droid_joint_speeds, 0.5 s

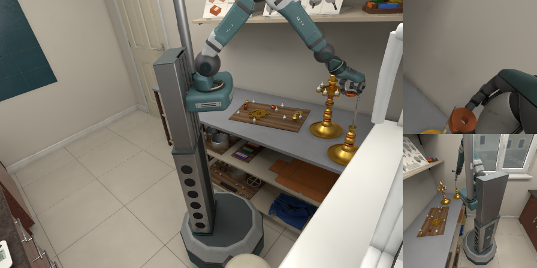R joints 1 35 108 -4 28, 664 20 358, 13 28 -95, 92 -39 0, 22, tips 15 21 124, 15 71 125, 6 45 63. Torso joints 810. Base. Camera 244 -1036 865, -21 82 -53, 98 15 -15

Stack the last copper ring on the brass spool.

[-0.01, 0.17, -0.27, 0.11, 0.01, 0.93, 0.000, 0.000, 0.000, 0.000, 0.000, 0.000, 0.000, 0.000, 0.000, 0.000, 0.000, 0.000, 0.000]
